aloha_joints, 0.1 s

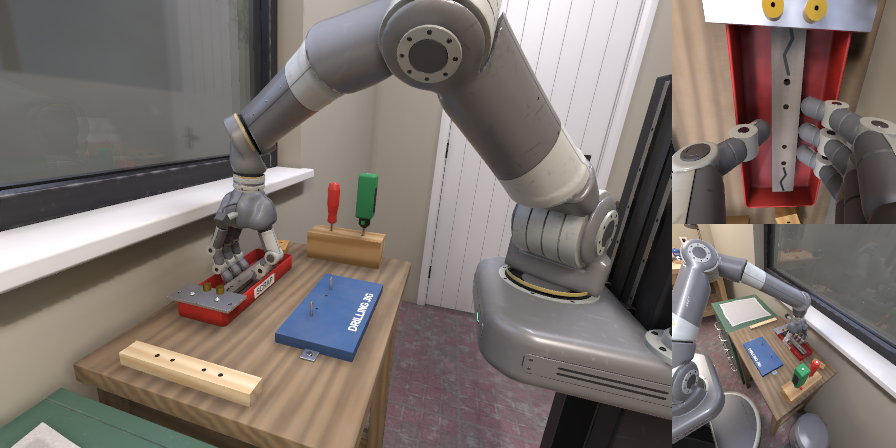R joints -54 50 -70 103 33 75 -55, 614 45 887, 6 -1 -100, 100 0 6, 31, tips 0 -27 175, 30 26 178, 0 27 178, -30 27 178. Torso joints 673. Camera 242 616 1200, 29 -91 -29, -95 -32 5
[-0.945, 0.880, -1.230, 1.792, 0.571, 1.308, -0.962, 0.20, 0.000, -0.027, 0.175, 0.030, 0.026, 0.178, 0.000, 0.027, 0.178, -0.030, 0.027, 0.178, 0.673]

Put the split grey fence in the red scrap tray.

[-0.948, 0.872, -1.235, 1.789, 0.557, 1.317, -0.958, 0.20, 0.000, -0.027, 0.175, 0.030, 0.026, 0.178, 0.000, 0.026, 0.177, -0.030, 0.026, 0.178, 0.673]
